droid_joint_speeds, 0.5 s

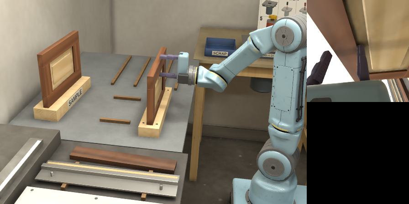R joints 21 -2 -17 140 -27 -69 -42, 466 -170 987, 100 0 2, 2 0 -100, 54. Torso joints 280. Base. Camera 300 1090 1503, 14 -88 -44, -99 -16 2

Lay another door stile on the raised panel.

[0.16, -0.05, -0.19, -0.05, -0.37, -0.12, 0.29, 0.25, 0.000, 0.000, 0.000, 0.000]
